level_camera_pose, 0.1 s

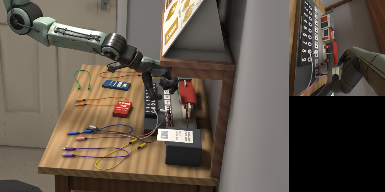R 119 731 1505, 46 78 -42, 76 -11 64, 21, tips 22 28 129, 22 84 130, 8 53 89, -13 48 80. Camera 866, 2 44 90, 100 -5 0
R530683626546578458576489564021t500500500i500500500m500500500r500500500

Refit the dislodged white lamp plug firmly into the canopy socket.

R529682629534588467584487552022i500501500m500500501
